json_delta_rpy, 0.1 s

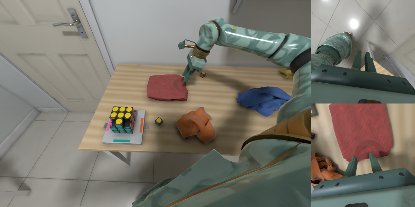R 510 -394 107, 13 21 -97, 84 -54 0, 36. L 373 311 183, -1 0 -100, 100 -8 -1, 12. Base. Head -30 52. Camera 203 -37 450, 53 -31 -79, -50 -87 0

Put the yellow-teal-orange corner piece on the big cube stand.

{"right": {"position": {"x": 5.2, "y": -24.9, "z": -2.8}, "rotation": {"roll": 0.1, "pitch": -0.2, "yaw": -5.9}}}
